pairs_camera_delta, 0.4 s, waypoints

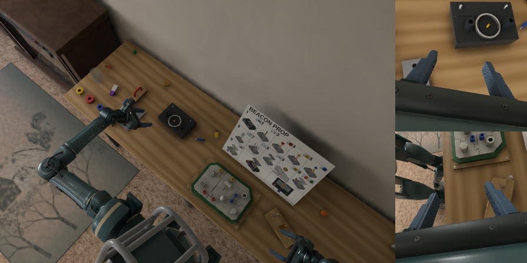R 308 425 1076, -57 -10 82, 57 -76 31, 76. L -251 -66 1354, 59 0 81, 50 79 -36, 76. Base. Camera 1324, -1 -39 -92

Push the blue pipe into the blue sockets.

R: position x=+0 y=+0 z=+0 rotation rx=+0.0 ry=-0.1 rz=+0.0 | L: position x=-127 y=-89 z=+56 rotation rx=+1.9 ry=-4.8 rz=-18.8
